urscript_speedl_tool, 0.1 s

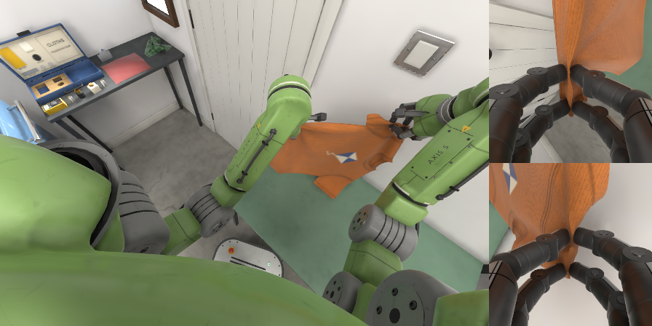R 448 401 351, 15 84 52, 7 -53 84, 0, tips 18 -6 147, 18 9 147, -18 5 148, -18 -11 147. L 138 450 387, 22 84 50, -4 52 -85, 0, tips 19 6 147, 18 -10 148, -18 -7 148, -18 9 147. Base. Camera 1565, 0 87 49, 100 0 0

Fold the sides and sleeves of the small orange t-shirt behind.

speedl(in_tool([-0.060, 0.015, -0.081, -0.22, -0.19, 0.30]), a=5) # right
rq_move(255) # right
set_thumb([0.000, 0.000, 0.000]) # right
set_index([0.000, 0.000, 0.000]) # right
set_middle([0.000, 0.000, 0.000]) # right
set_ring([0.000, 0.000, 0.000]) # right
speedl(in_tool([0.063, -0.107, -0.023, 0.14, 0.14, 0.27]), a=5) # left
rq_move(255) # left
set_thumb([0.000, 0.000, 0.000]) # left
set_index([0.000, 0.000, 0.000]) # left
set_middle([0.000, 0.000, 0.000]) # left
set_ring([0.000, 0.000, 0.000]) # left
set_base([0.000, 0.000, 0.00])
